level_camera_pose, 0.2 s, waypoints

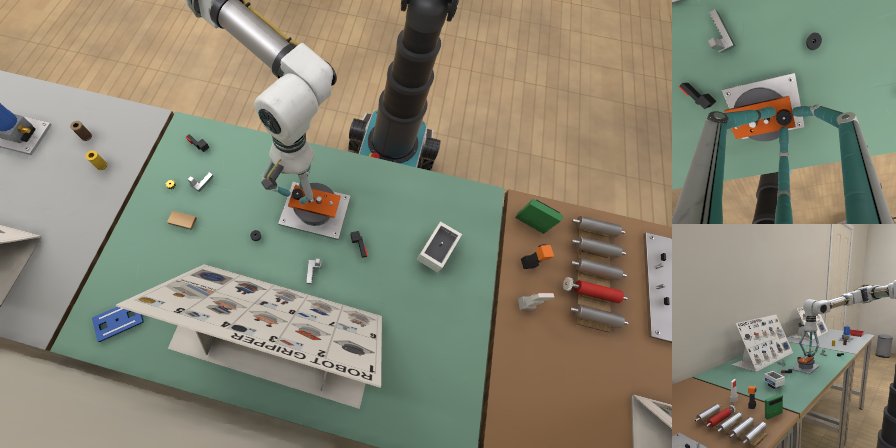R -71 797 415, 0 100 0, -54 0 84, 30, tips 0 -22 200, 19 11 199, -19 11 200. Base. Camera 875, 2 92 39, 100 -2 0
R482699354500600500446500584030t500500500i500500500m500500500 B500500500

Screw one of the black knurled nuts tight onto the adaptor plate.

R482699354500600500447500585029i500499500
